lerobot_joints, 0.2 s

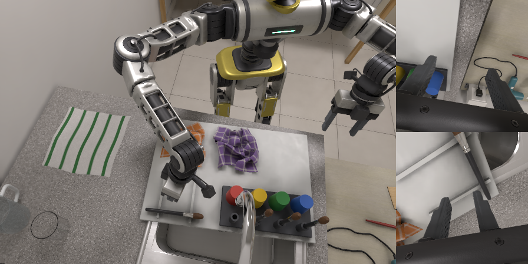R joints 114 55 -122 85 -89 80 -31, 509 -396 275, 10 -20 -97, 84 -51 19, 32. L joints 86 38 -66 117 84 -102 55, 416 111 353, 24 -9 -96, 35 94 0, 72. Torso joints 445. Base. Camera 702 -379 1011, -45 10 -89, 16 99 3
{"right_j1.pos": 114.1, "right_j2.pos": 55.2, "right_j3.pos": -121.8, "right_j4.pos": 85.4, "right_j5.pos": -88.8, "right_j6.pos": 79.8, "right_j7.pos": -30.8, "right_grip.pos": 29, "left_j1.pos": 85.9, "left_j2.pos": 37.9, "left_j3.pos": -65.7, "left_j4.pos": 116.5, "left_j5.pos": 83.9, "left_j6.pos": -102.4, "left_j7.pos": 55.0, "left_grip.pos": 65, "t1.pos": 444.7, "forward.pos": 0.0, "left.pos": 0.0, "turn_left.pos": 0.0}

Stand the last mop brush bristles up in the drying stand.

{"right_j1.pos": 110.6, "right_j2.pos": 49.1, "right_j3.pos": -122.1, "right_j4.pos": 75.4, "right_j5.pos": -86.6, "right_j6.pos": 82.3, "right_j7.pos": -40.9, "right_grip.pos": 27, "left_j1.pos": 85.9, "left_j2.pos": 37.9, "left_j3.pos": -65.6, "left_j4.pos": 116.5, "left_j5.pos": 83.9, "left_j6.pos": -102.4, "left_j7.pos": 55.0, "left_grip.pos": 65, "t1.pos": 444.8, "forward.pos": -0.1, "left.pos": 0.0, "turn_left.pos": 0.0}
